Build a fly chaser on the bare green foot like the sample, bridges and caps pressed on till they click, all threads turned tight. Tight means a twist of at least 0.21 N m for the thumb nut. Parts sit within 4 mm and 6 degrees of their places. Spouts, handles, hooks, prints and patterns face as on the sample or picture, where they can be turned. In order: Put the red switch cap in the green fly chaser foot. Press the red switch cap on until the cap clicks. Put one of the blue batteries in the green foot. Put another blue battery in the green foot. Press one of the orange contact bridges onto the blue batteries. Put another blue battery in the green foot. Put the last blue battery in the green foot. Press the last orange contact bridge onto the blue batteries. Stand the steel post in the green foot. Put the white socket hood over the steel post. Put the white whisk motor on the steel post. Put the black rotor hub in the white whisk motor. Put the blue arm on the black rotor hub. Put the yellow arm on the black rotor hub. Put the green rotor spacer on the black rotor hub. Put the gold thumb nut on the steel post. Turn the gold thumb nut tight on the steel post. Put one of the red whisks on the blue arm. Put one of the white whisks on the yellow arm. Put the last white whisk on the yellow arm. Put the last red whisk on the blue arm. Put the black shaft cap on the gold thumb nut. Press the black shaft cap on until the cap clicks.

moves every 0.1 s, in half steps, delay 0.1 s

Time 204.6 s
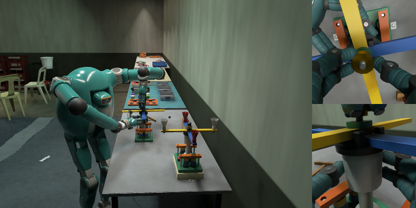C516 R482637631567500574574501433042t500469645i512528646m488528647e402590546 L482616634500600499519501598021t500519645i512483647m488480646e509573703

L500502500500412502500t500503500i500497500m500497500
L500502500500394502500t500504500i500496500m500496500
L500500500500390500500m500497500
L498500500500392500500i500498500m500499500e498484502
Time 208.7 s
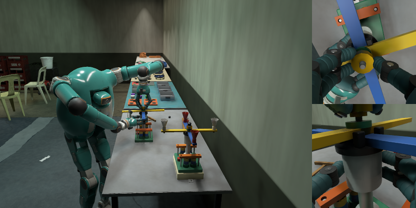C516 R482637632567500574574500433042t500468645i512528646m488528646e402590546 L483616634500600500593500462020t500519645i512482647m488481646e507559705

L498500498500610498500
L498500500500610498500
L498500500502610500500
L498500500502610500500
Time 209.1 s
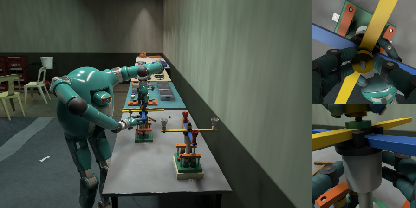C516 R482637631567500574574500433042t500468645i512528646m488528646e402590546 L482616634501600500535499406020t500519645i512482647m488481646e508562704

L500500500500610498500
L498500500500612498500
L498500500502610500500e502506500
L498500500502610500500
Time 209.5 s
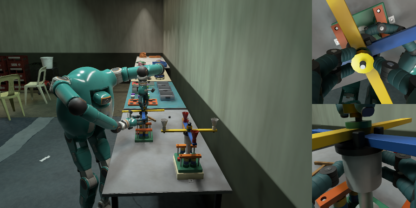C516 R482637632567500574574500433042t500468645i512528646m488528646e402590546 L482616634501600499454500411020t500519645i512482647m488481646e508565704

L498500500500610500500
L500500500500610498500
L500500500500610498500
L500500500502610500500
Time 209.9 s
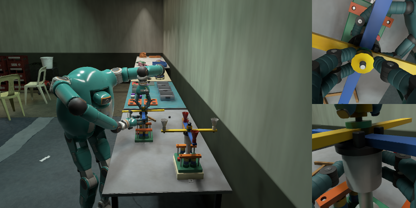C516 R482637631567500574574500433042t500468645i512528646m488528646e402590546 L482616634501600499404501474020t500519645i512482647m488481646e509567703

L500500502502610500500e500502500
L500500502500610498500
L500500502500610498500
L500500500502610500500
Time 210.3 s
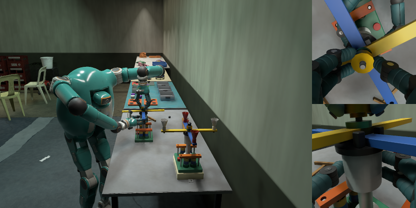C516 R482637631567500574574500433042t500468645i512528647m488528646e402590546 L482616634501600499415501553020t500519645i512482647m488481646e509568703

L500500500502610500500
L500500500500610498500
L500500500500610498500
L500500500502604500500
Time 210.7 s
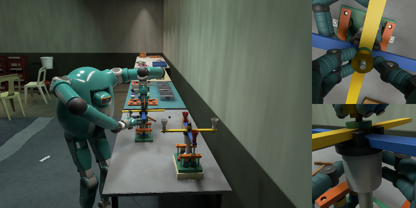C516 R482637631567500574574500433042t500468645i512528646m488528646e402590546 L482616634500600499482501598020t500519645i512482647m488481646e509572703

L500500500502566500500
hold
hold
hold
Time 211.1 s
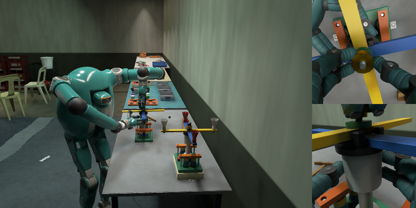C516 R482637631567500574574500433042t500468645i512528646m488528646e402590546 L482616634500600500521500598020t500519645i512482647m488481646e509573702

Lt500495498i500503499m500503499
L500500500500492500500t500501500i500501500m500501500
L500500500500454500500t500502500i500498500m500499500
L500500500498414500500t500503500i500497500m500497500e499486504
L500500500498394500500t500503500i500496500m500496500
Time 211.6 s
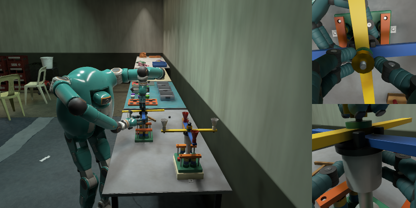C516 R482637631567500574574500433042t500468645i512528647m488528646e402590546 L482616634500600500497500600024t500521646i512481647m488480646e509573702

L500498500498390502500i500497500
L498500500500390502500m500499500
L498500500500390502500t500501500i500498500e498486500
L500500498498392502500
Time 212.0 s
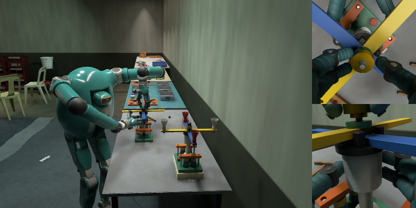C516 R482637631567500574574500433042t500468645i512528647m488528646e402590546 L482616634500600500425500566029t500524646i512478647m488477646e509571703

L500498498498392500500
L500500498500390500500m500499500
L500500498500390502500e498484500
L502500500498390502500
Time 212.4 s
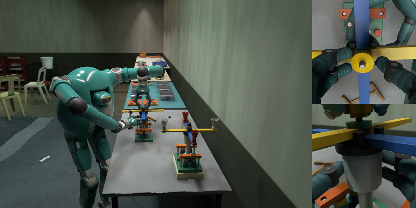C516 R482637631567500574574500433042t500468645i512528647m488528646e402590546 L482616634501600500401500490030t500524646i512477647m488477646e509568703

L502500500498390500500
L500500500500390500500
L500500500500390500500
L500500500498390502500e498484502
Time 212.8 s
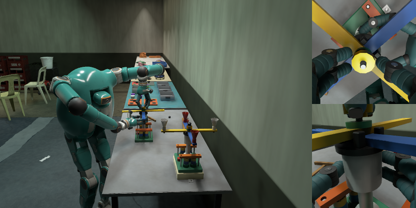C516 R482637631567500574574500433042t500468645i512528647m488528646e402590546 L482616634501600500449500414031t500524646i512477647m488476646e508565703

L500500500498392502500
L502498500500390500500
L502498502500390500500
L500500502498390502500
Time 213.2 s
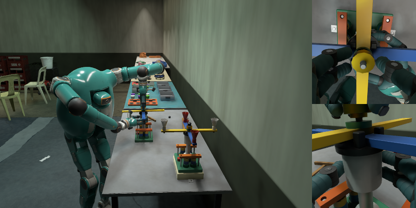C516 R482637631567500574574500433042t500468645i512528647m488528646e402590545 L482616634501600500519500402031t500524646i512477647m488476646e508563704

L500500502498390502500e497486505
L500500500500390500500
L500500500500390500500
L500502500498390502500
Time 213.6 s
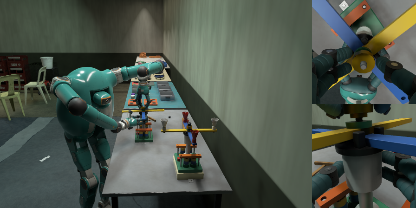C516 R482637631567500574574500433042t500468645i512528647m488528646e402590545 L483616634501600500585499448031t500524646i512477647m488476646e507560704

L500500502498390502500e495482505
L500500502500390502500
L500498500500392500500
L498500500498392500500
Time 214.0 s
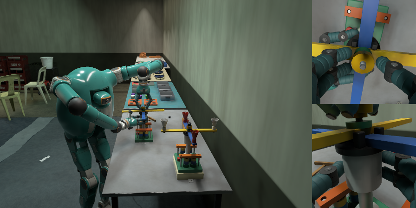C516 R482637631567500574574500433042t500468645i512528647m488528646e402590546 L483616634500600500596500527031t500524646i512477647m488476646e507557705

L498500502498398500500
L500500502500436502500
L500500500500476502500
hold
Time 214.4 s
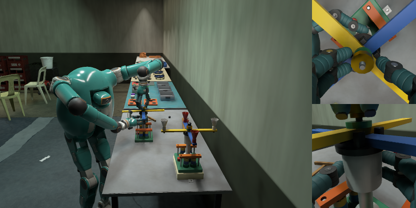C516 R482637631567500574574500433042t500468645i512528647m488528646e402590546 L482616634500600500564500576031t500524646i512477647m488476646e506556705

hold
Lt500495500i500505500m500504500
L500502500500508500500i500506500m500505500
L502502500500546498500t500495500
L502500500500588498500i500506500m500505500
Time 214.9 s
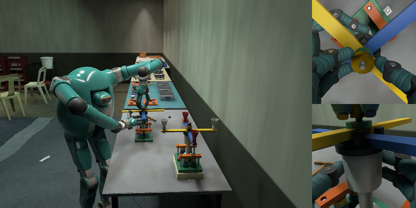C516 R482637631567500574574500433042t500468645i512528647m488528646e402590546 L482616634500600500569500572024t500521646i512480647m488479647e506556705

L500500500500606500500t500497499i500503499m500501500e502506500
L500500500500610500500t500492497i500506497m500504498
L500500500500610498500t500490496i500507497m500505498
L500500498500610498500m500506498
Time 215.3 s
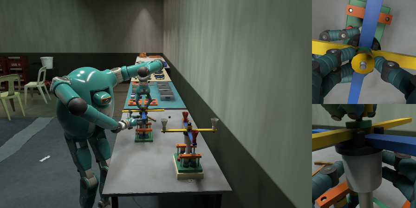C516 R482637632567500574574500433042t500468645i512528647m488528646e402590545 L483617634500600499599500512022t500520646i512482647m488481647e507558705

L500500498500610498500t500490497i500508498m500507498
L500500498500610498500
L498500500500610498500e500504498
L498500500502610498500t500490496
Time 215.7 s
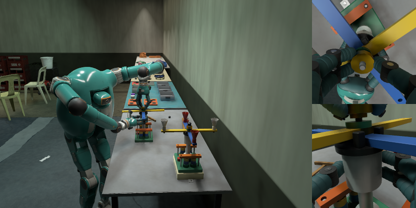C516 R482637632567500574574500433042t500468645i512528647m488528646e402590545 L483617634500600499576499435020t500519645i512482647m488481646e508561705

L498500500502610498500t500489496i500508497m500507498
L500500498500610498500
L500500500500610498500t500488496i500509497m500508498
L498500500500610498500
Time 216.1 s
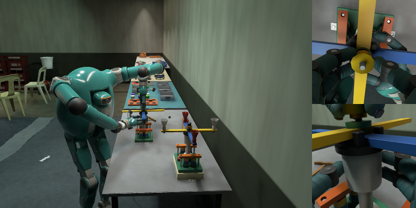C516 R482637631567500574574500433042t500468645i512528647m488528646e402590546 L482617634500600499504499400020t500519645i512482647m488481646e508563704

L498500500500610498500t500488495
L498500500500610498500t500487495i500510497m500508497
L498500500502610498500e502508498
L500500500502610498500m500509497
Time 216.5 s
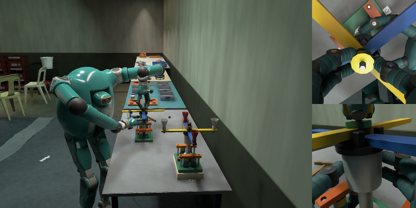C516 R482637631567500574574500433042t500468645i512528647m488528646e402590546 L482617634500600499429499430020t500519645i512482647m488481646e509566704

L500500500500610500500
L500500502500610500500
L500500502500610498500e500504500
L500500500500610498500
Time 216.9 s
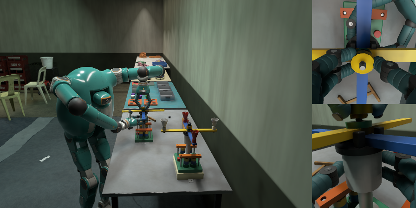C516 R482637631567500574574500433042t500468645i512528647m488528646e402590546 L482617634500600499400500505020t500519645i512482647m488481646e509569704

L500498500500610498500
L500500500502610498500
L500500500502610498500
L500498500500610498500
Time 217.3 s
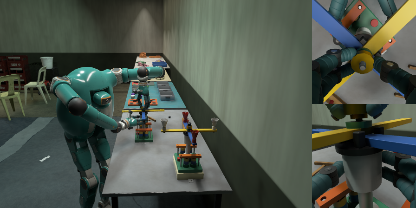C516 R482637631567500574574500433042t500468645i512528647m488528646e402590546 L482617634500600499436501577020t500519645i512482647m488481646e509571703

L500500500500610500500
L500500502502602500500
L500498500500564498500e500498500
L500500500500524498500
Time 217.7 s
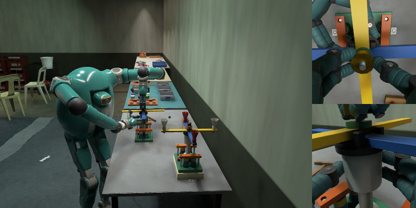C516 R482637631567500574574500433042t500468645i512528647m488528646e402590546 L482617634500600499511501599020t500519645i512482647m488481646e509573703

L500500500500504500500
hold
Lt500490497i500508498m500507498
Lt500497499i500503499m500502499
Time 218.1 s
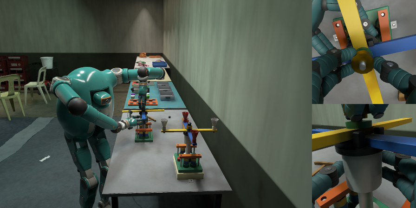C516 R482637631567500574574500433042t500468645i512528647m488528646e402590545 L482617634500600499522501598020t500519645i512482647m488481646e509573703

L500498500500492500500t500501500i500499500m500499500
L498498500500454500500t500502500i500498500m500498500
L498500500500414502500t500503500i500497500m500497500
L500500500500394502500t500503500i500496500m500497500
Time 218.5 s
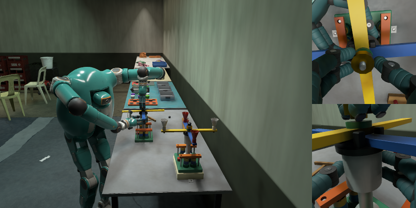C516 R482637631567500574574500433042t500468645i512528647m488528646e402590545 L482617634500600499498501600024t500521646i512481647m488479646e509572703

L500500500500390502500
L500500500500390502500i500497500m500499500e498484502
L500500498500390502500t500501500
L500500498498390500500
